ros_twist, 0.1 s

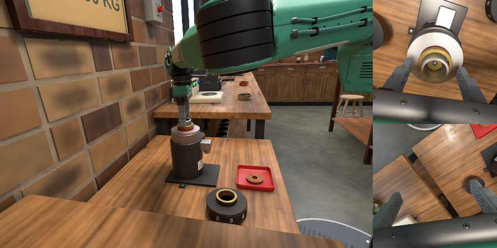R 424 19 467, 0 0 -100, 0 100 0, 110. L 546 374 222, 1 0 -100, -48 88 0, 72. Camera 119 901 429, 59 -74 -32, -79 -61 -6

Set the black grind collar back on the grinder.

right_twist: {linear: {x: 0.000, y: 0.000, z: 0.000}, angular: {x: 0.00, y: 0.00, z: 0.00}}
right_gripper: {position: 0.110}
left_twist: {linear: {x: -0.059, y: 0.025, z: 0.080}, angular: {x: 0.00, y: 0.01, z: 0.26}}
left_gripper: {position: 0.072}
